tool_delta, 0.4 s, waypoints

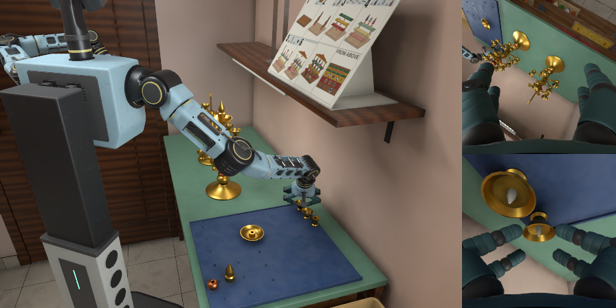R 264 744 1049, 5 91 40, -99 0 14, 35, tips 19 -25 110, 19 25 111, -19 25 110, -19 -25 110. L -472 361 1391, 55 81 -21, -44 50 75, 112, tips 19 66 131, 19 -66 131, -19 -66 131, -19 66 131. Base. Camera 782, 0 45 89, 100 1 0

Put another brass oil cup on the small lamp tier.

R495500527500500500501t500500499i500501499m500499500r500500500 L500500500500500500500 B500500500
